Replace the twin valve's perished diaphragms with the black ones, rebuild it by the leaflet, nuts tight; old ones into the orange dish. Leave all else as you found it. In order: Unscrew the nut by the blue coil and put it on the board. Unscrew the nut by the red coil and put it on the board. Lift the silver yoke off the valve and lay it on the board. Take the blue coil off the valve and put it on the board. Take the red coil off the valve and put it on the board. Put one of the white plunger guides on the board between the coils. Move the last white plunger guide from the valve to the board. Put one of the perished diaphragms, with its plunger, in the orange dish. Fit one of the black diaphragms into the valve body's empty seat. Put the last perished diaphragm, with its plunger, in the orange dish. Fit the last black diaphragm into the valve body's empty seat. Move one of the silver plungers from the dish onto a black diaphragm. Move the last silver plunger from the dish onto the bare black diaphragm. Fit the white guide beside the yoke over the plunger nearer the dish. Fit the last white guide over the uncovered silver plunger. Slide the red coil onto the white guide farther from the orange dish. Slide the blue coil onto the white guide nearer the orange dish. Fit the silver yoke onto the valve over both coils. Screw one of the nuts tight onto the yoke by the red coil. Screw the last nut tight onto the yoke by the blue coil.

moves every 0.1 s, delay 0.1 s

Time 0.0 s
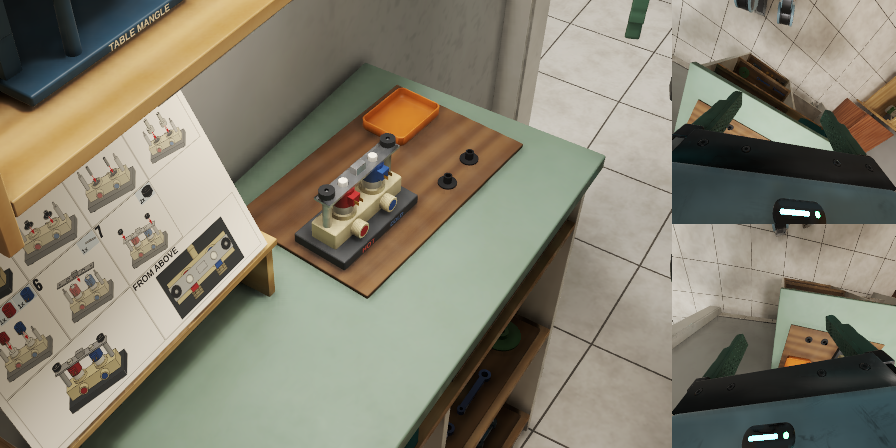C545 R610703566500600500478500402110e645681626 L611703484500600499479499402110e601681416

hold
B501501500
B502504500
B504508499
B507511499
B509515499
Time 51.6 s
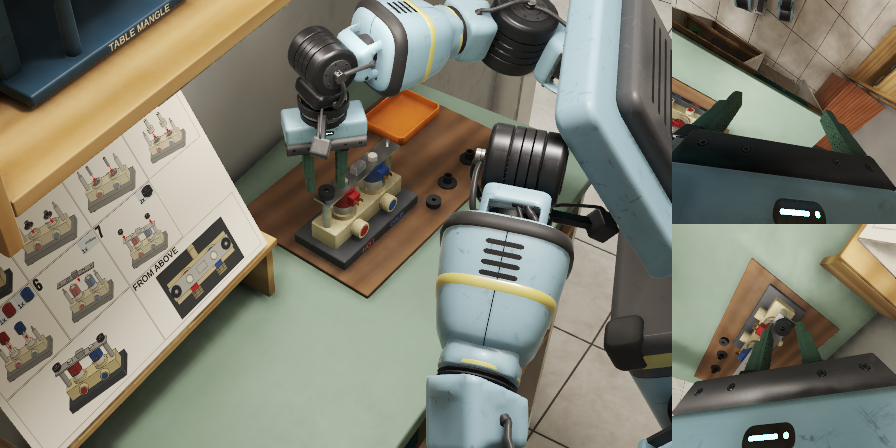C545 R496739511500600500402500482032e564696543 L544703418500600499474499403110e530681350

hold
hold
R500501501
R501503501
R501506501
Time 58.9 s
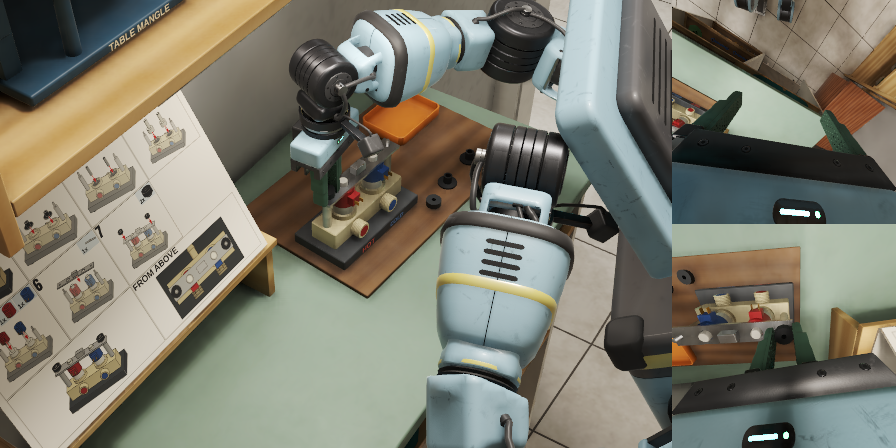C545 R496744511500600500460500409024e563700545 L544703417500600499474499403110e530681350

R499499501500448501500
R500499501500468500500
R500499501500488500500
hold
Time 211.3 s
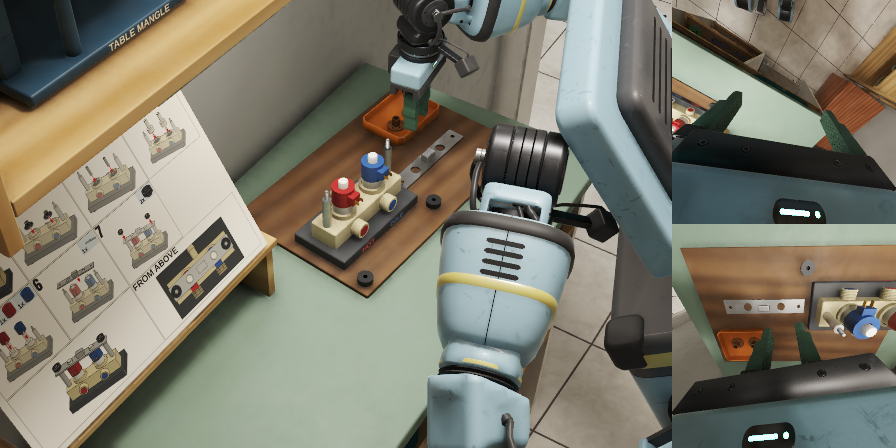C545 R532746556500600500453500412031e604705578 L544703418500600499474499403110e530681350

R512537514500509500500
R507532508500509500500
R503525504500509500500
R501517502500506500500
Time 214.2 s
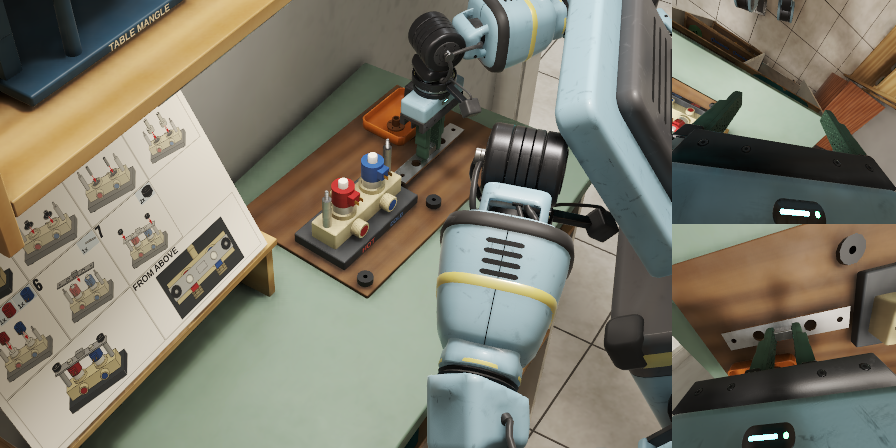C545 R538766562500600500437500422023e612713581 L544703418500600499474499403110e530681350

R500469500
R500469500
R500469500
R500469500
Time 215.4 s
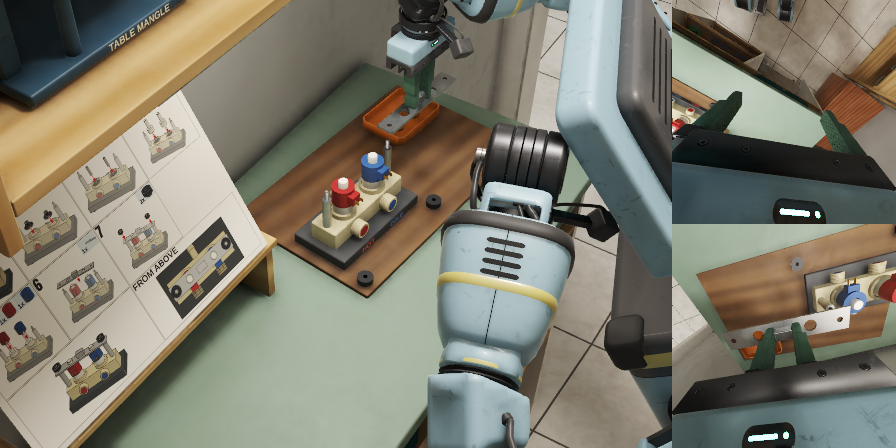C545 R530734552501600500437500422023e601700576 L544703418500600499474499403110e530681350

R467499458e462490476
R467501458
R468502460
R473506466
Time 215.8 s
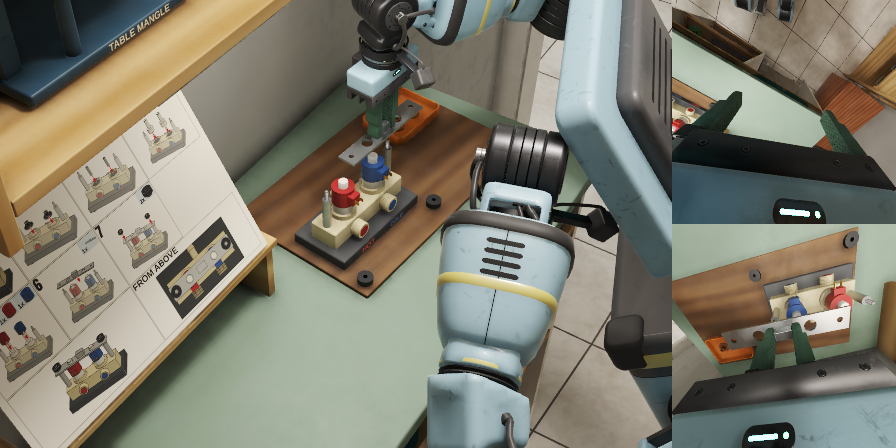C545 R513734532501600500437501422023e581697563 L544703418500600499474499403110e530681350

R480508474
R489509486
R496507496
R500505500
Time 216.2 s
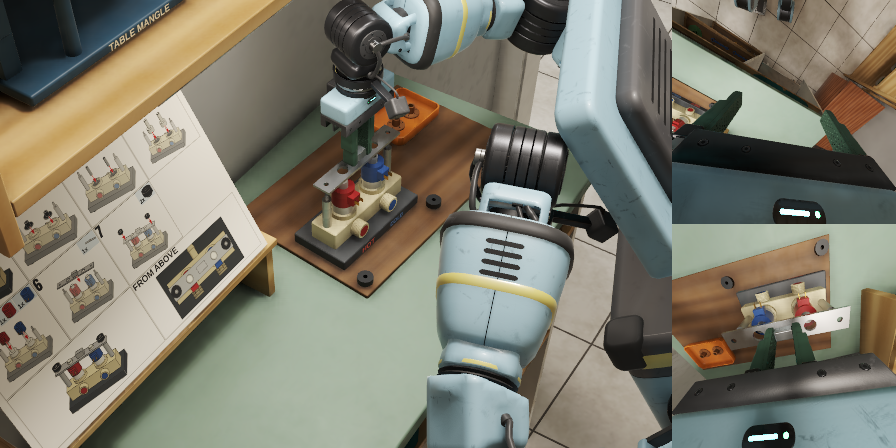C545 R507738525500600500437500422023e575697558 L544703417500600499474499403110e530681350

R501504500
hold
hold
hold
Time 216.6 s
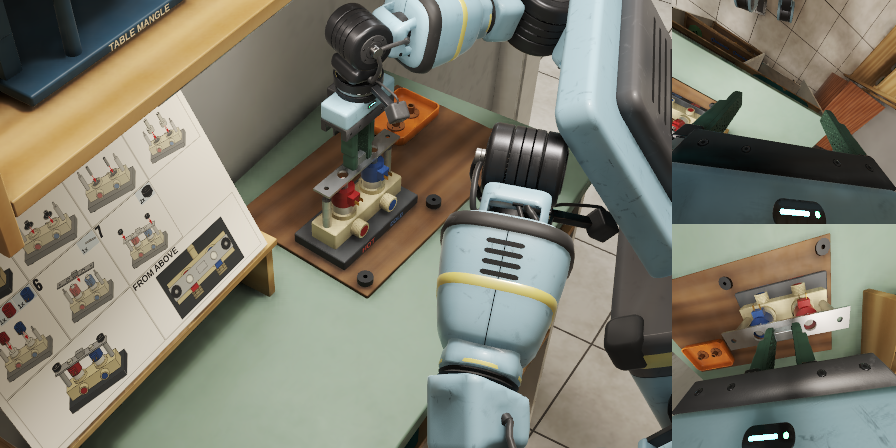C545 R508739525500600500437500422023e575698558 L544703418500600499474499403110e530681350

R500499501
R500500501
R500502501
R500503500
R500504500
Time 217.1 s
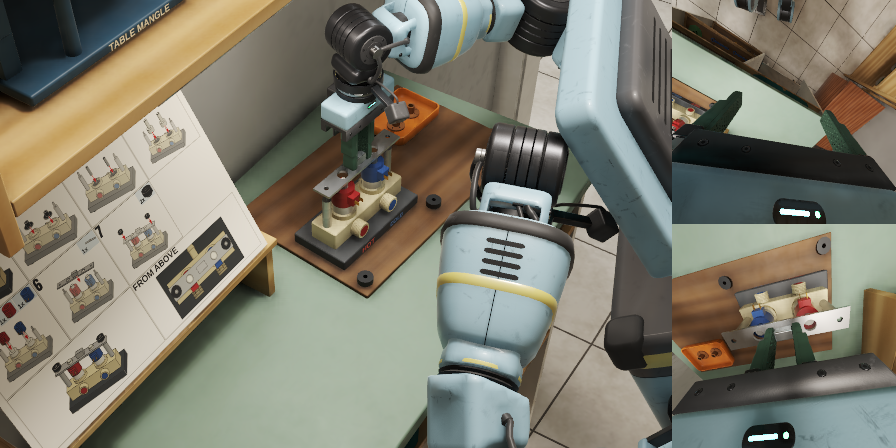C545 R507740525500600500437500422023e575699558 L544703418500600499474499403110e530681350

R500504500
R500505500
R500505500
R501506500
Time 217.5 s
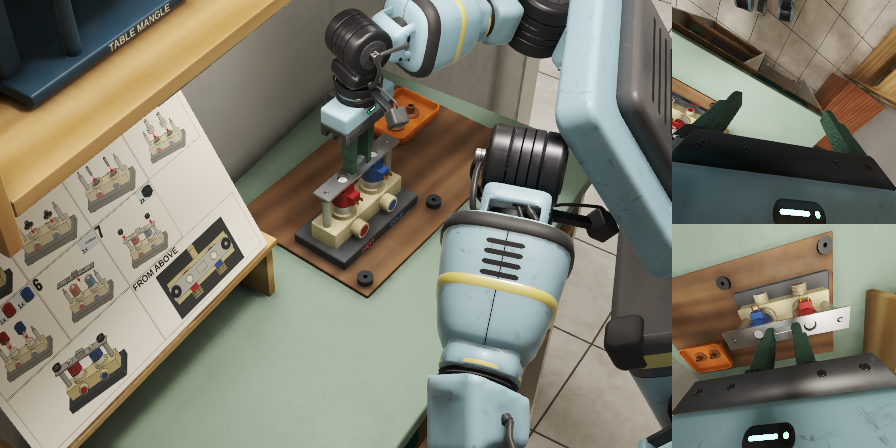C545 R507742525500600500437500422023e575700559 L544703418500600499474499403110e530681350

R501505500
R500504500
hold
hold
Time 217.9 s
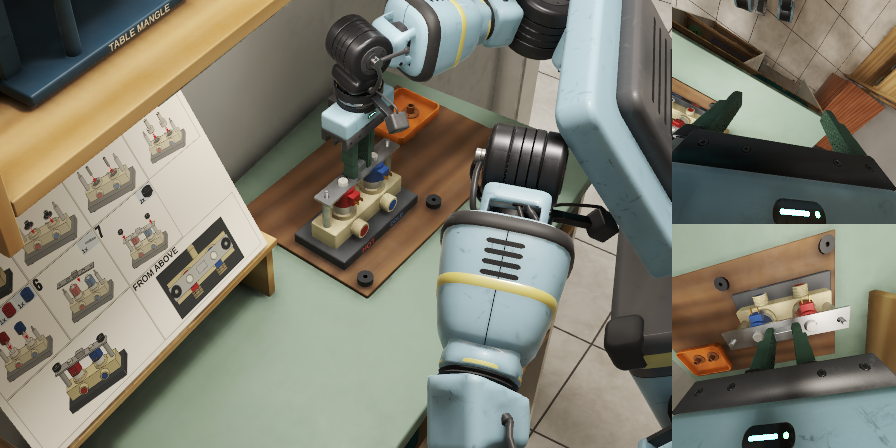C545 R508744525500600500437500422023e575701559 L544703418500600499474499403110e530681350

R500501500500500500510
R500501500500500500508
hold
hold
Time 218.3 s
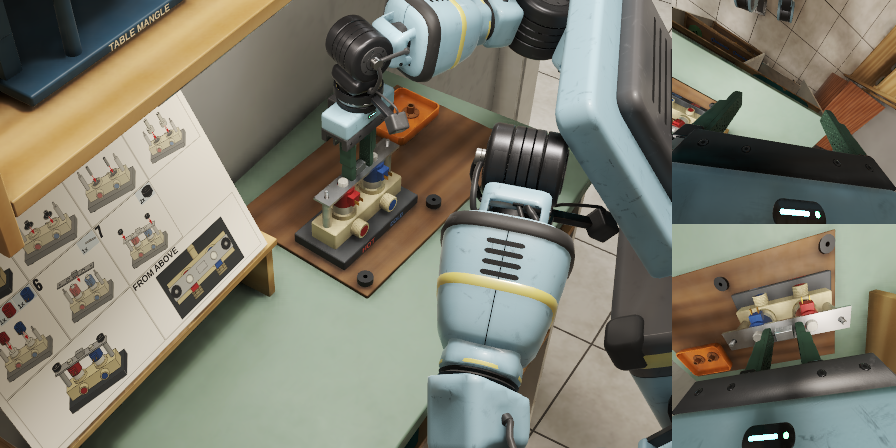C545 R508744525500600500437500422031e575701559 L544703418500600499474499403110e530681350

R500500500
R500497500
R500493500
R500486500
R500481498
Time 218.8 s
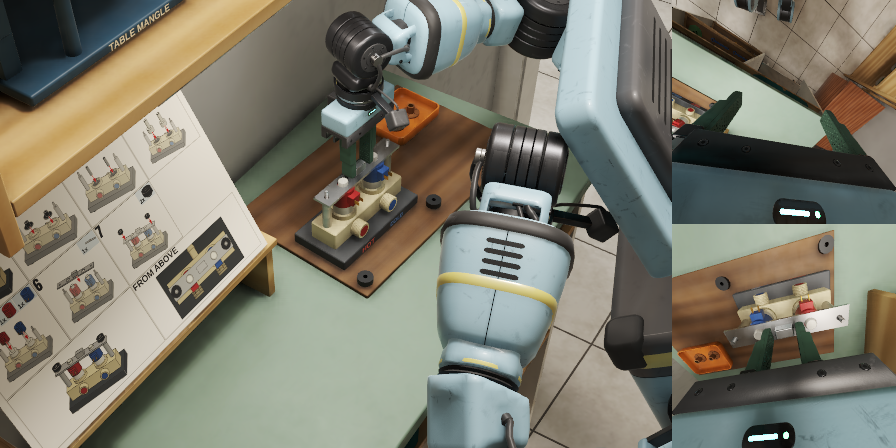C545 R508742525500600500437500422031e575700559 L544703418500600499474499403110e530681350

R501483487e496487492
R502487475
R504493462
R504498454
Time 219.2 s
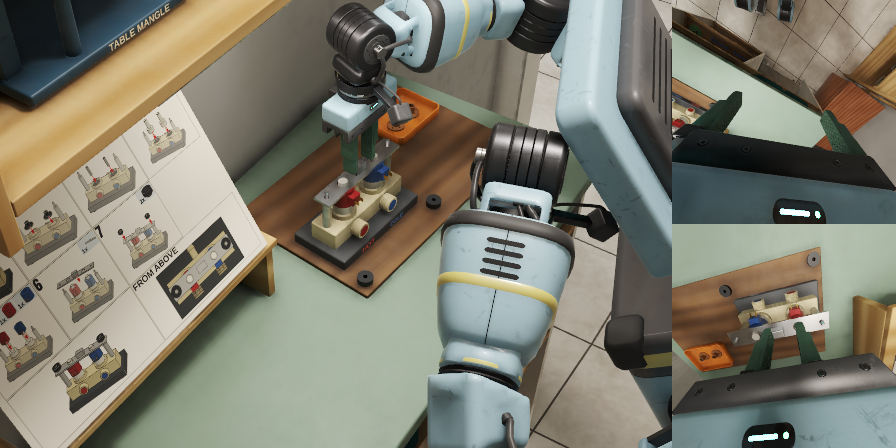C545 R508735518500600500437500422031e574696556 L544703418500600499474499403110e530681350

R505506450
R505513453
R504520465
R502524479
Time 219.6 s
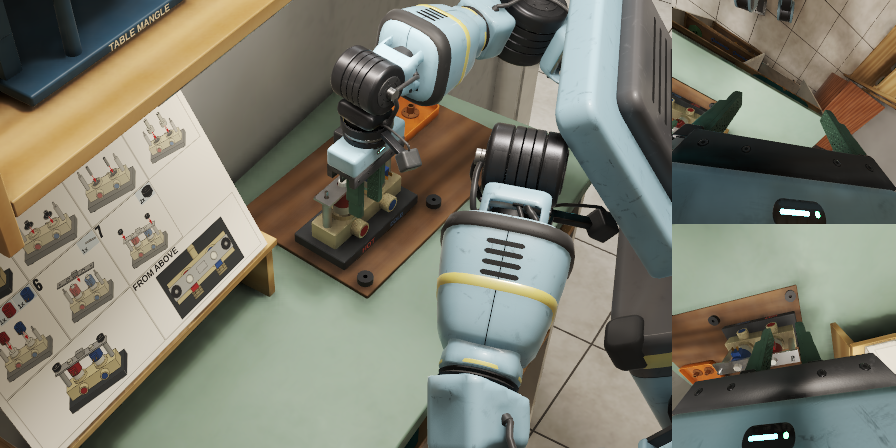C545 R510739497500600500437500422031e567695548 L544703417500600499474499403110e530681350

R501528491e496511499
R500529497e498509501
R500528500e499512503
R500528500e499513503
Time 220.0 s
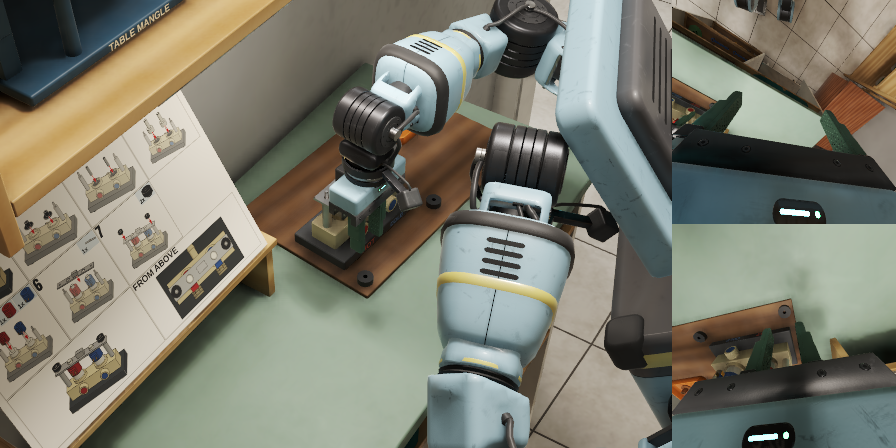C545 R510751494500600500437500422031e565700547 L544703418500600499474499403110e530681350

R500528500e498514502
R500527500
R500523500
R500518500
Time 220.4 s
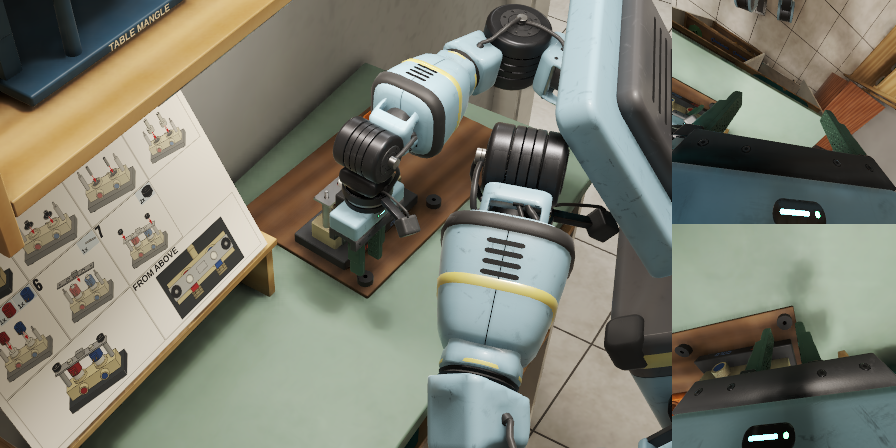C545 R510764494500600500437500422031e564707548 L544703418500600499474499403110e530681350

R500513500
R500508500
R500504500
hold
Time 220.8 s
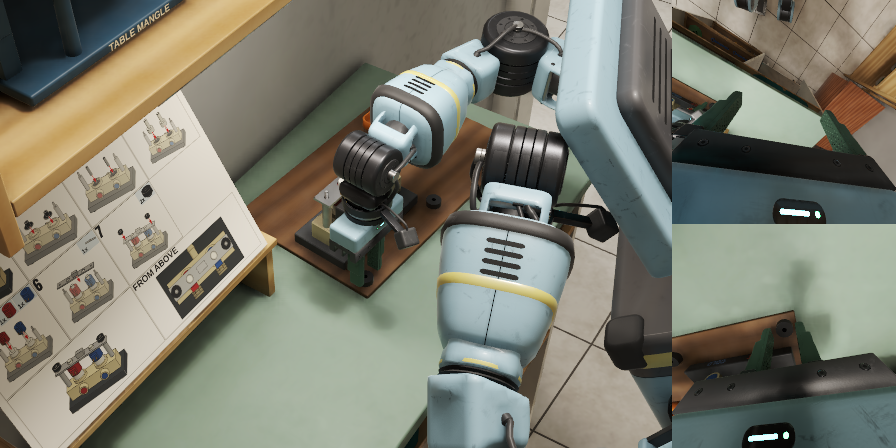C545 R510768494500600500437500422031e564709548 L544703418500600499474499403110e530681350

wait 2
R499501500
R499502500
R499506500
R500508500
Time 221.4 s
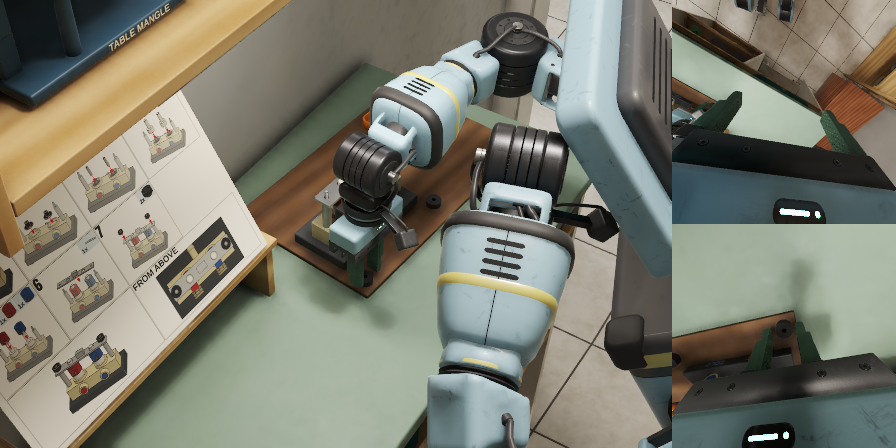C545 R510768494500600500437500422031e564709548 L544703418500600499474499403110e530681350

R500508500
R500505500
hold
hold
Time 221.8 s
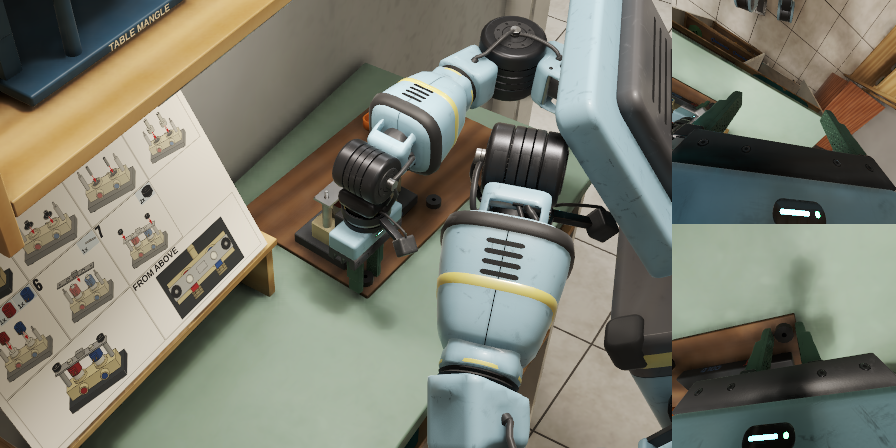C545 R510771494500600500437500422031e564711548 L544703418500600499474499403110e530681350

R500500500499500499488
hold
R500500500500500500500
hold
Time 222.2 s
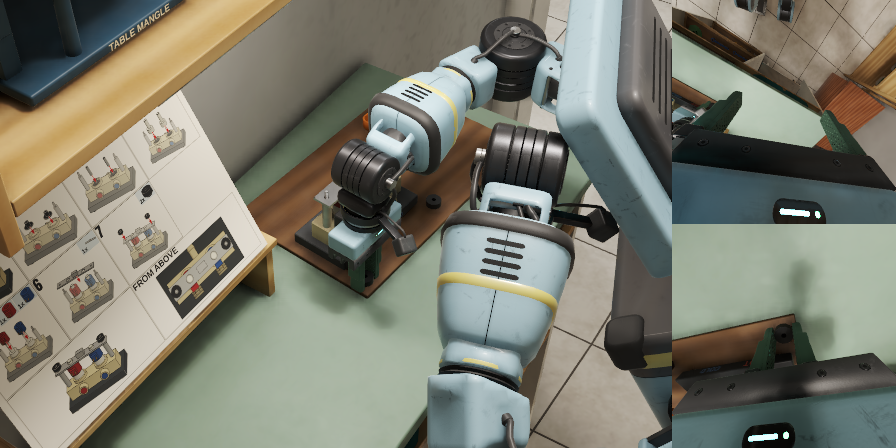C545 R510772494501600500437500422024e564711548 L544703418500600499474499403110e530681350

hold
R500500500500500500495
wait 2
R500498500
R500495500
R499487500
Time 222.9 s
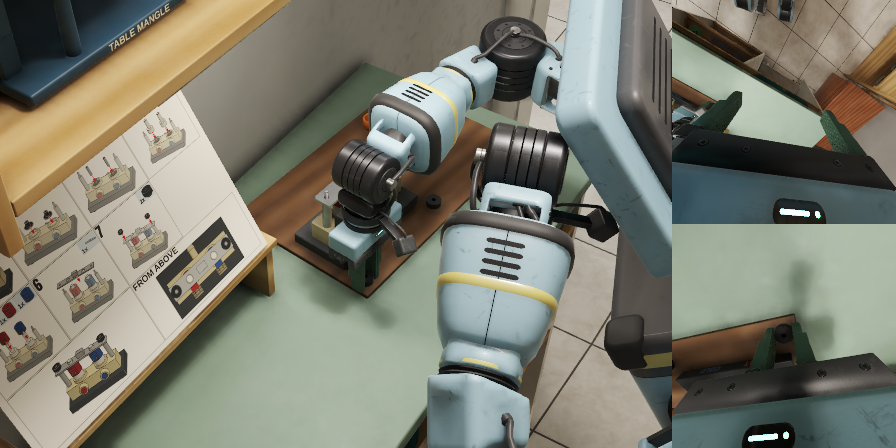C545 R510771494501600500437500422024e564711548 L544703418500600499474499403110e530681350

R499478501
R497467504
R493459508
R488454514e502475496
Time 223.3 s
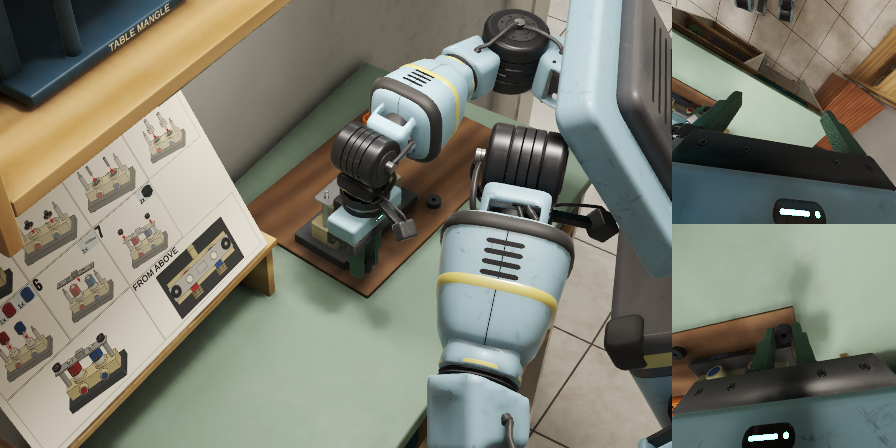C545 R509762495501600500437500422024e564707548 L544703418500600499474499403110e530681350

R485455519e502476495
R480460523
R478467526
R478478525
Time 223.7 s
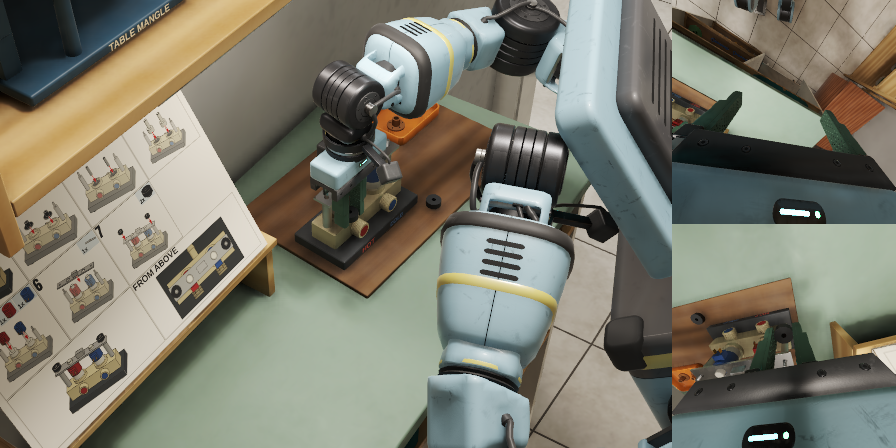C545 R503743502501600499437500422024e565698546 L544703417500600499474499403110e530681350

R483492520
R490502512
R496506505
R500506500
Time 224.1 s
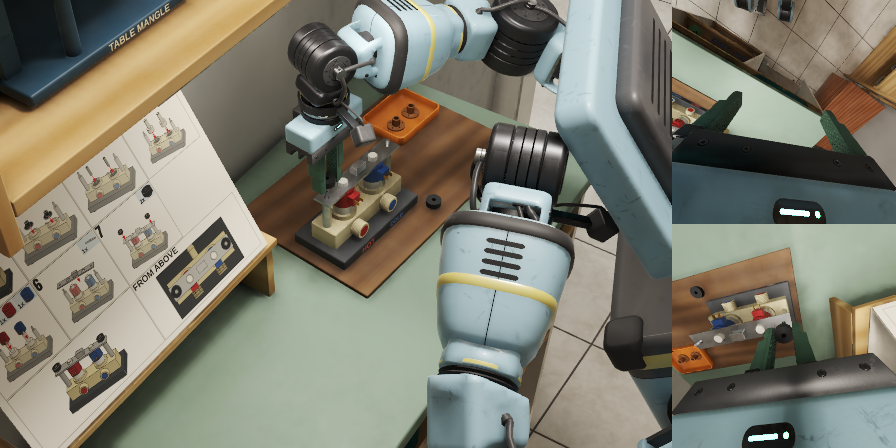C545 R496738511501600499437500422024e564696543 L544703418500600499474499403110e530681350

R501504500
R500502500
hold
hold
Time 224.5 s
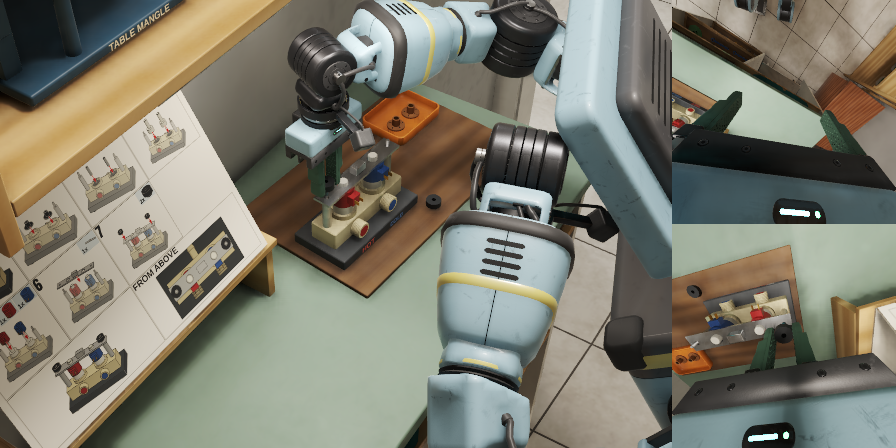C545 R496740511501600500437500422024e564697544 L544703418500600499474499403110e530681350

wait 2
R501502500
R501503500
R500504500
R500504500
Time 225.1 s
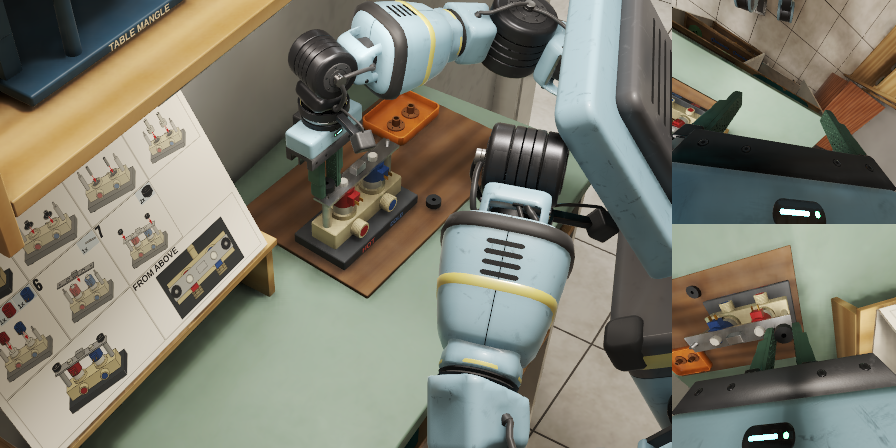C545 R496740511501600500437500422024e564698544 L544703418500600499474499403110e530681350

R500505500
R500506500
hold
R500500500
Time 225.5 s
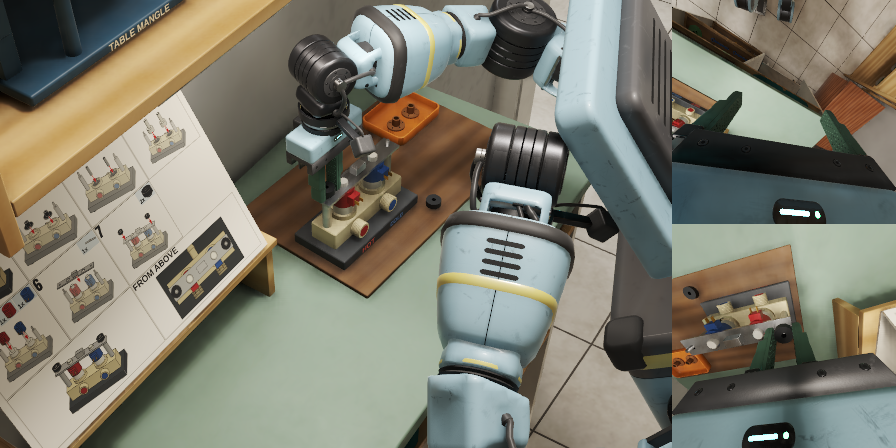C545 R496743511501600500437500422024e564699544 L544703418500600499474499403110e530681350

hold
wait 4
R500500500500504500500
R500500500500522500500
R500500501501542500500
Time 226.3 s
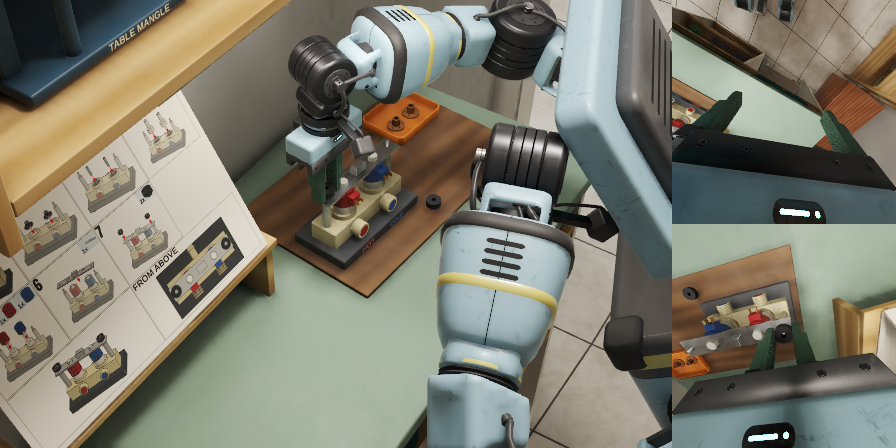C545 R496743511501600500435500424024e564699544 L544703418500600499474499403110e530681350

R500500501501551500500
R501500501501552500500
R501500501500553500500
R501500501500553499500e501494499
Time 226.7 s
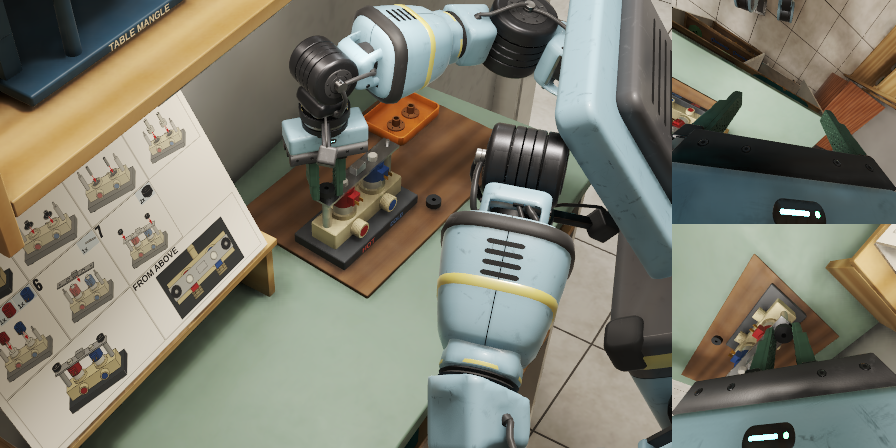C545 R496743511500600500401500483024e564698545 L544703417500600499474499403110e530681350

R501500501501552499500
R501500501501552499500
R501500501501553500500
R501500501501554500500
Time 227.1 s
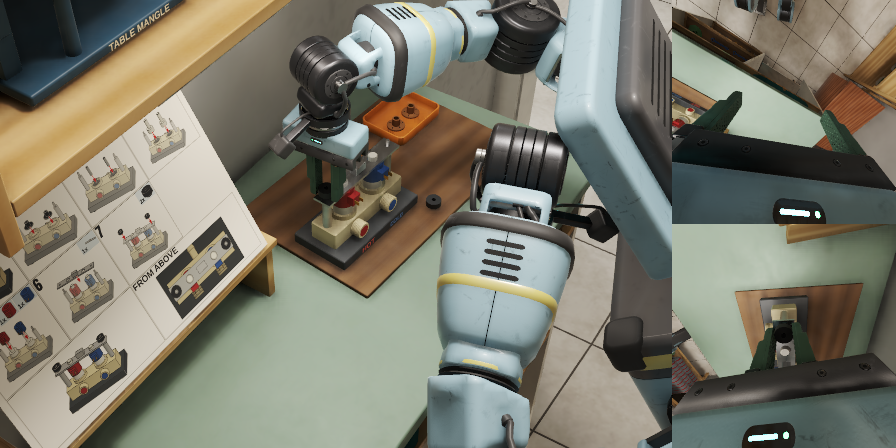C545 R496743511501600500418501558024e564696544 L544703417500600499474499403110e530681350

R501500500500553499500e501493498
R501500500500549499500
R501500501501531500500
R501500501501511500510
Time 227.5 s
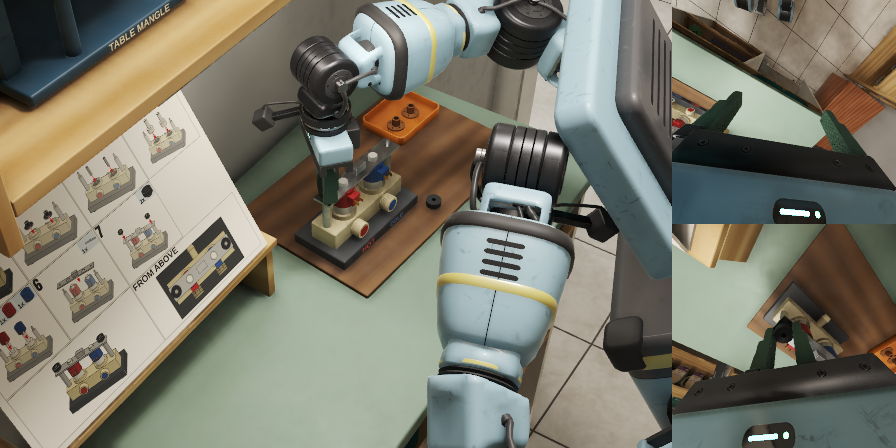C545 R496743511500600499482501598024e565694544 L544703417500600499474499403110e530681350

R501500501500502499506
hold
R500500499500499500500
R500500499500495500500
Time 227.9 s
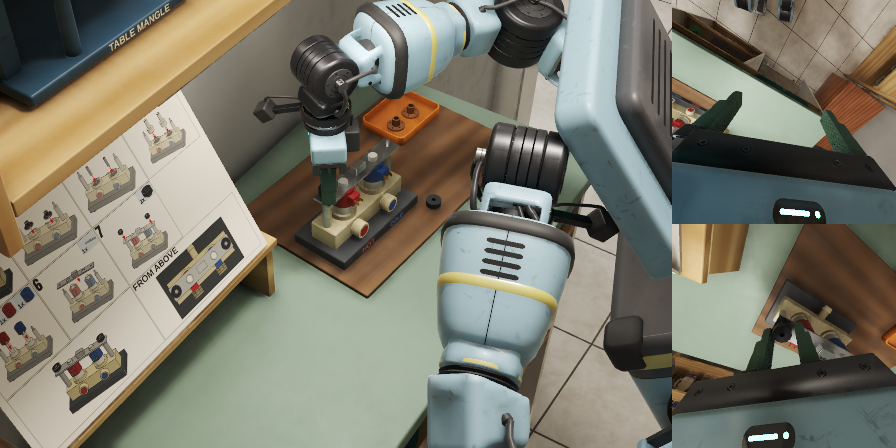C545 R497742511501600500493500600030e565693544 L544703418500600499474499403110e530681350

R500500500500476500500
R500500500500456500500
R500500500500447500500
R499500500499445501500
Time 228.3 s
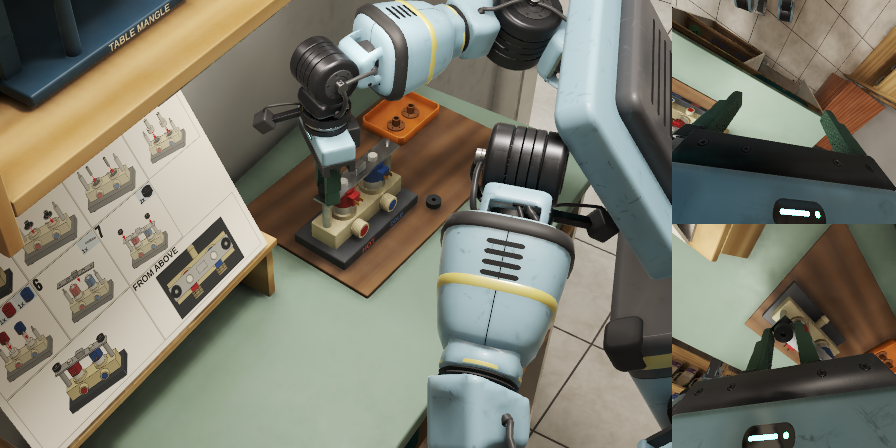C545 R497742511501600500450500587030e565695544 L544703418500600499474499403110e530681350

R499501500499445500500e500503501
R500500500500444500500
R500499499500444500500
R500501500500444500500
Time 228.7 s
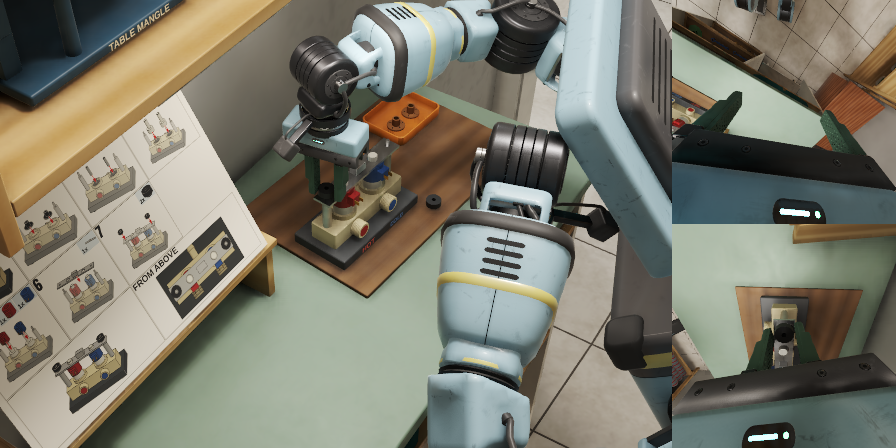C545 R496742511501600500405501532030e564696544 L544703418500600499474499403110e530681350

R499501500499444500500
R500500500499444500500
R500500500500445500500
R500500500500445500500e501500500
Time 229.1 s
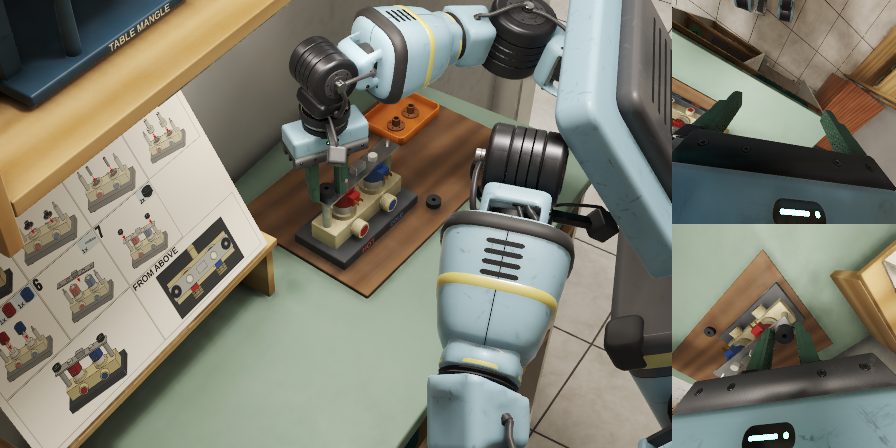C545 R496743511501600500419500441030e564699545 L544703418500600499474499403110e530681350

R500500499499445500500
R500499500499448501500
R499500501500467500500
hold
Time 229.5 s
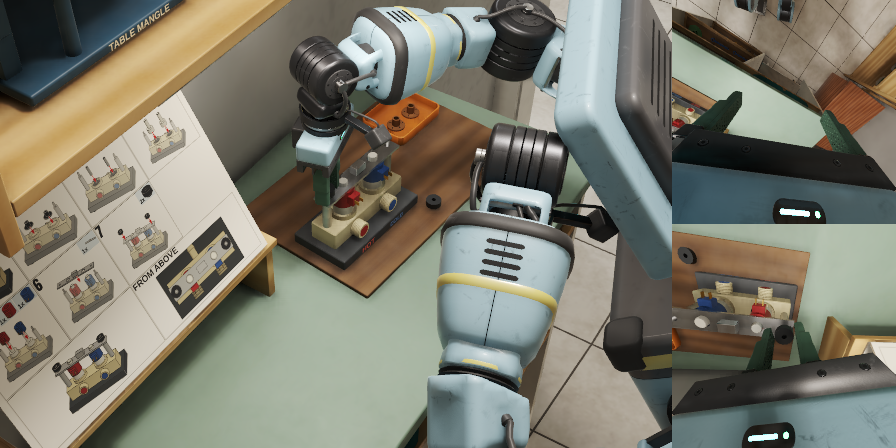C545 R496743511500600499476500403030e564700545 L544703417500600499474499403110e530681350

R500500499
R500500500500500500489
hold
hold
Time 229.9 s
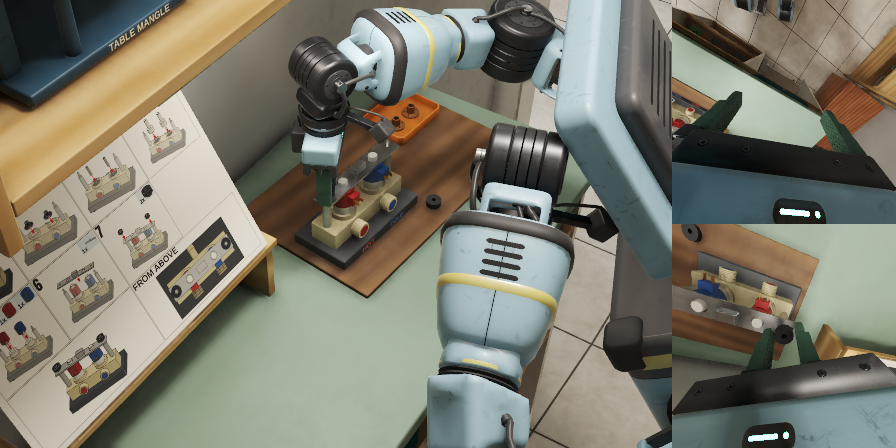C545 R496743511501600500487500401027e563700544 L544703418500600499474499403110e530681350

hold
R500500500500504500500
R500500500500523500500
R500500500500544500500
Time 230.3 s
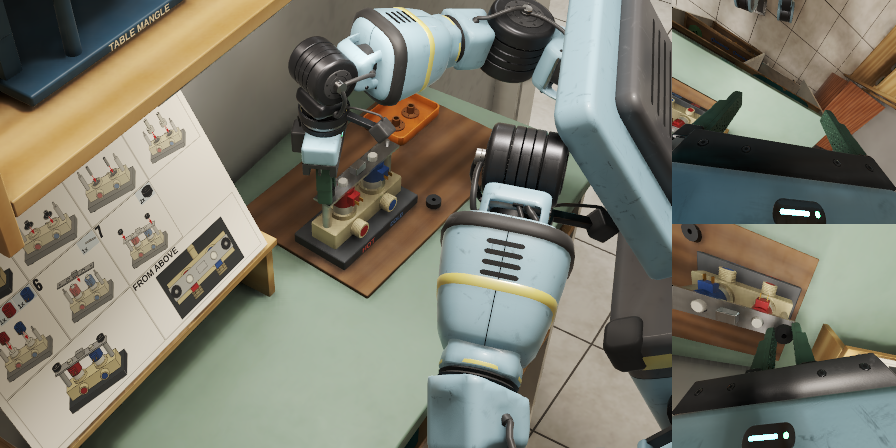C545 R496743511501600500485500401022e563700544 L544703418500600499474499403110e530681350

R500500500500554500500
R500500500501556500500e502495500
R500500500501556500500
R500501500501556500500
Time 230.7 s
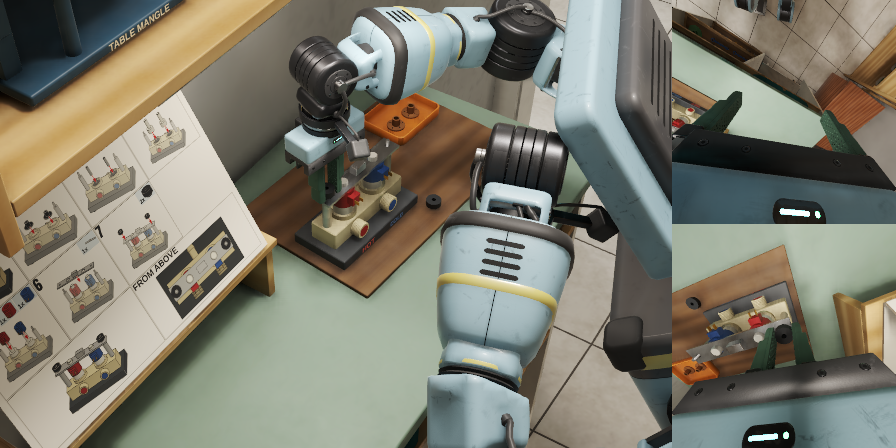C545 R496743511501600500422500437022e564699545 L544703418500600499474499403110e530681350

R501501500501556499500
R501501501500556499500e500494499
R501501500500555499500
R501501500501556499500
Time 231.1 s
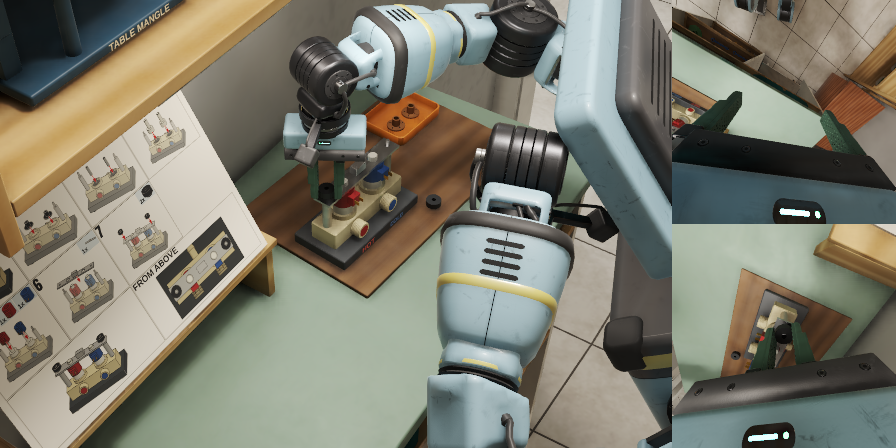C545 R496743511500600500401500515022e564697544 L544703418500600499474499403110e530681350

R501501500501556499500
R501501500500555499500
R501501500500555499500e501493498
R501501500500552499500
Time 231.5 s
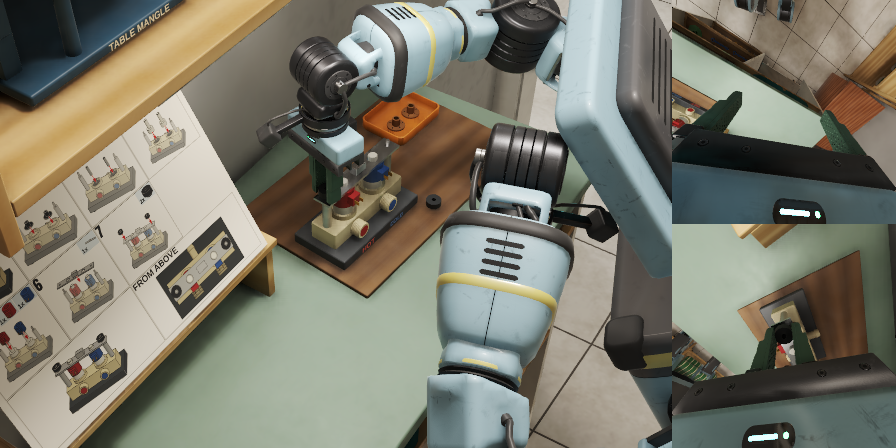C545 R496743511500600500445500583022e564695544 L544703418500600499474499403110e530681350

R501501500500533499500
R501501500500512499510
R501501500500502499507
R500500500500500500500
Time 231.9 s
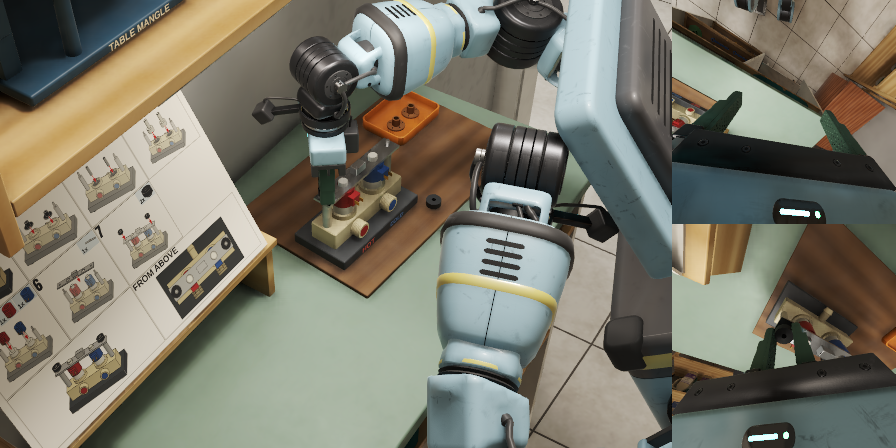C545 R496743511500600500492500600029e565693544 L544703418500600499474499403110e530681350

hold
R500500500500496500500
R500500500500477500500
R500500500500456500500
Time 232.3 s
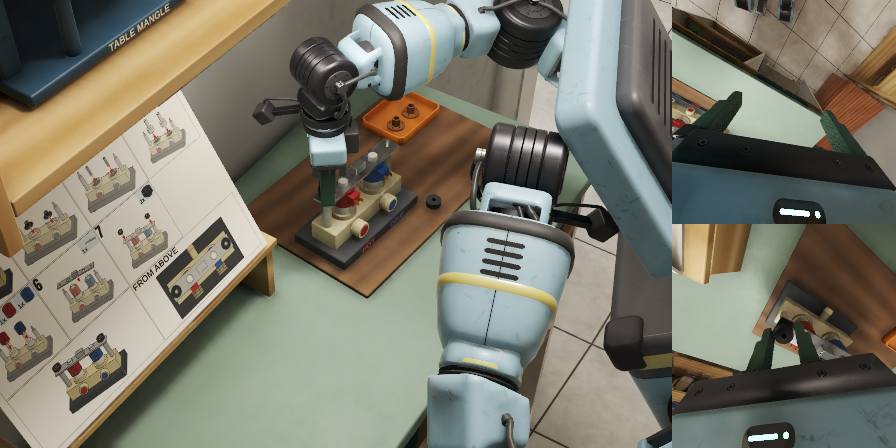C545 R496743511501600500490500600029e565694544 L544703418500600499474499403110e530681350

R500500501500446500500
R500500501500444500500
R500500500499445500500
R500500500499444500500e500503501
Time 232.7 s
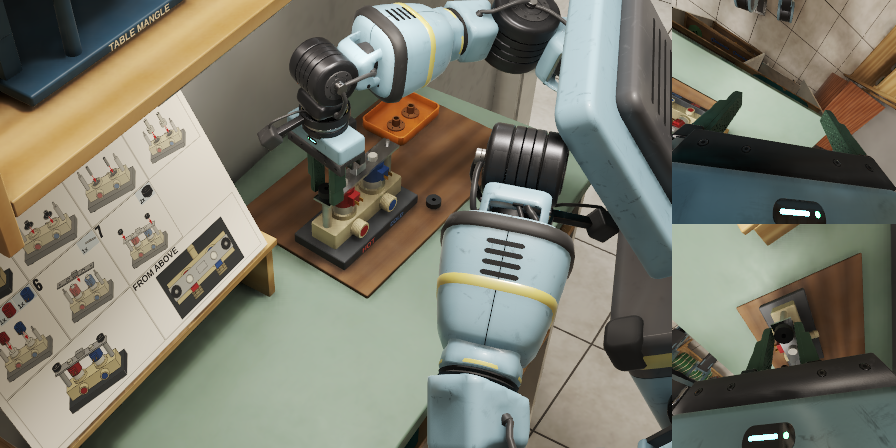C545 R496743511501600500426500567029e564696544 L544703418500600499474499403110e530681350

R500500500500444500500
R500500500500445501500
R500500499499445500500
R500500500499444500500
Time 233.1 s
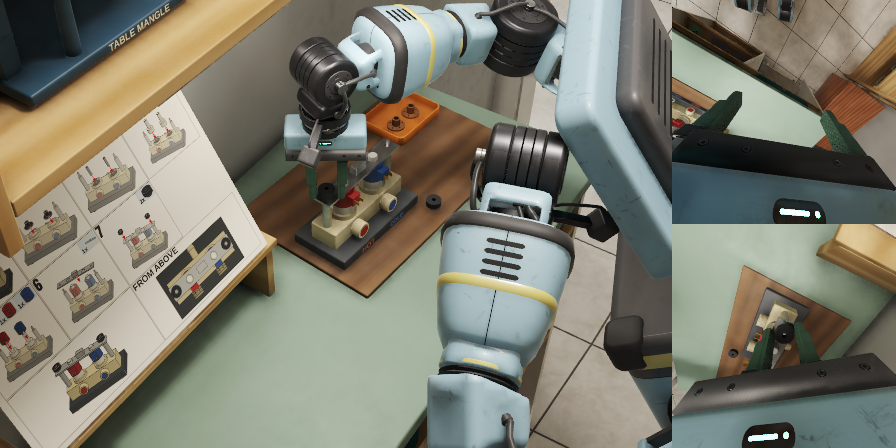C545 R496743511500600500400500490029e564698545 L544703418500600499474499403110e530681350

R500500500500444500500e499500499
R500500500500444500500
R500500499500445500500
R500501500500448500500
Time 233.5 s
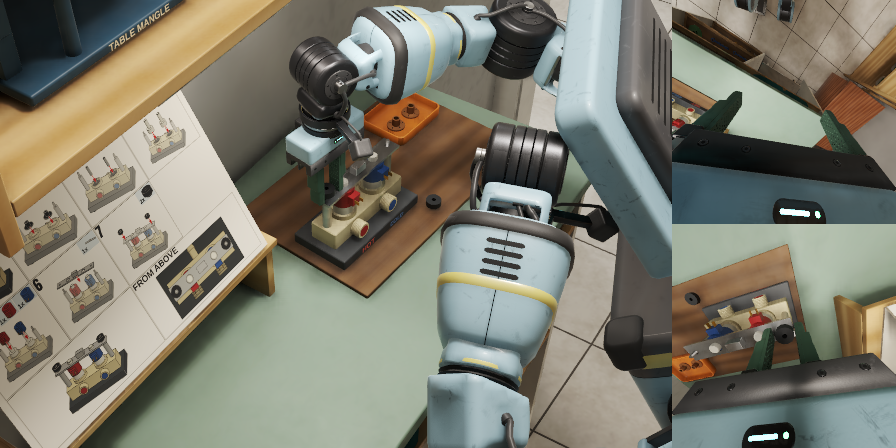C545 R496743511501600500449500414029e563700545 L544703418500600499474499403110e530681350

R500500500500467500500
hold
hold
R500500500500500500490
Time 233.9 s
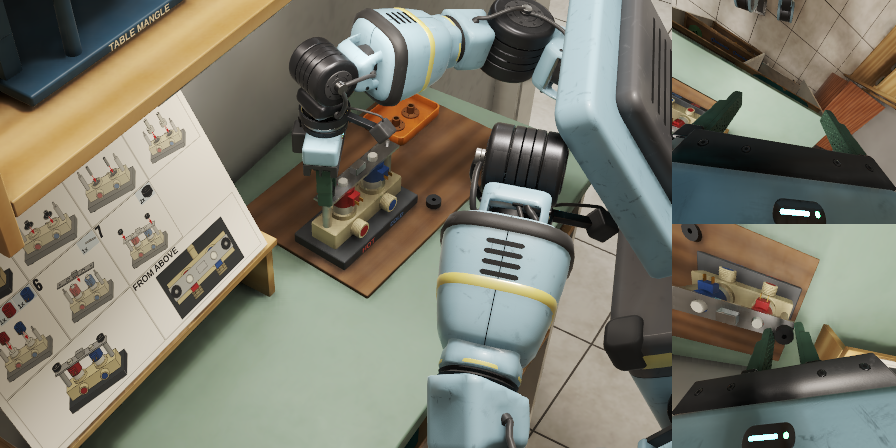C545 R496743511501600500487500401029e563700545 L544703418500600499474499403110e530681350

hold
hold
hold
R500500500500504500495
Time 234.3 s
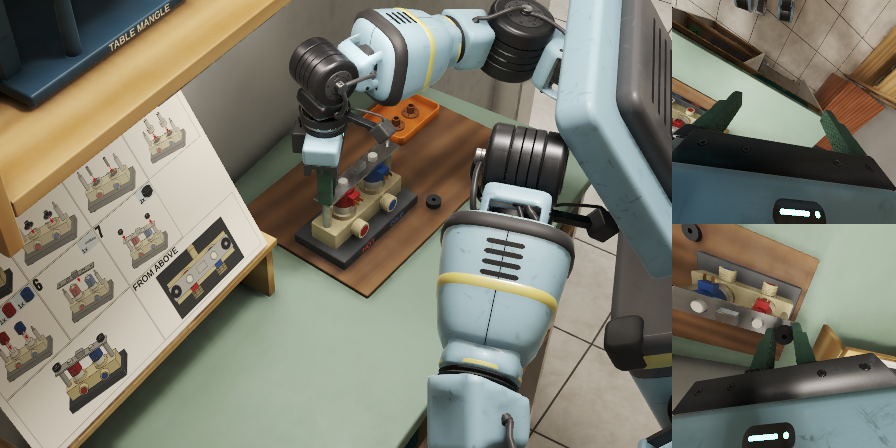C545 R496743511501600500487500401024e563700545 L544703418500600499474499403110e530681350

R500500500500523500500
R500500500500544500500
R500500500500554500500
R500500501500556500500e501494500
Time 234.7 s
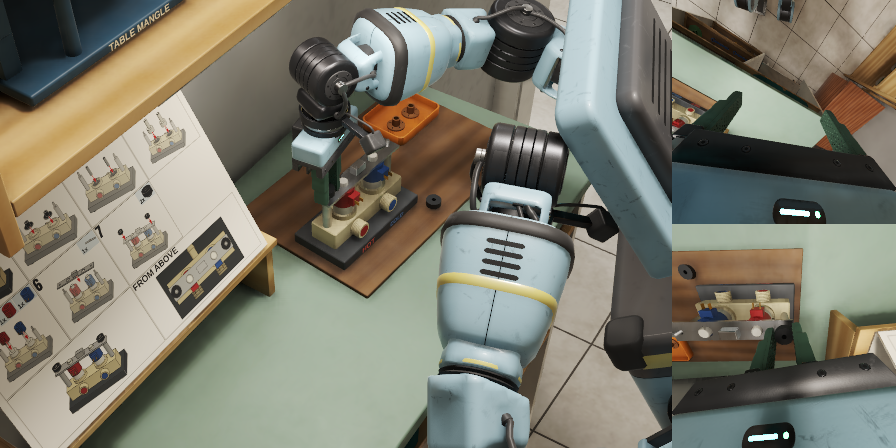C545 R496743511501600500446500416024e563700545 L544703418500600499474499403110e530681350

R500500501500556500500
R500500501501556500500
R500500501501555500500
R500500501501555500500
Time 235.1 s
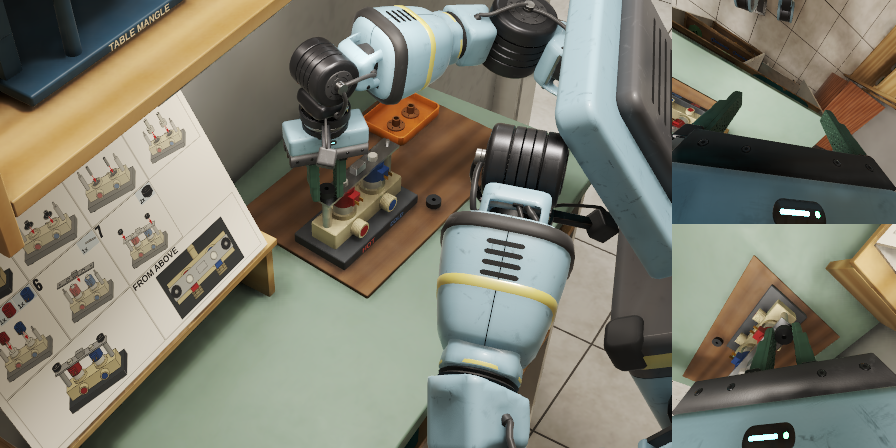C545 R496743510500600500401500484024e564698545 L544703417500600499474499403110e530681350

R500500501500556499500e502494499
R501500501500556499500
R501501501501556499500
R501501501501556499500
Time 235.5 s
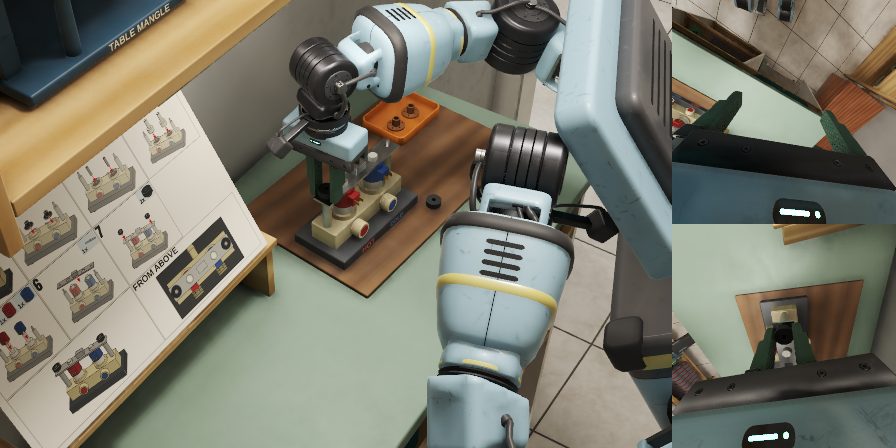C545 R496743510500600499422501562024e564696544 L544703417500600499474499403110e530681350

R501501501501556499500
R501501501500552500500
R501501501500533500500
hold
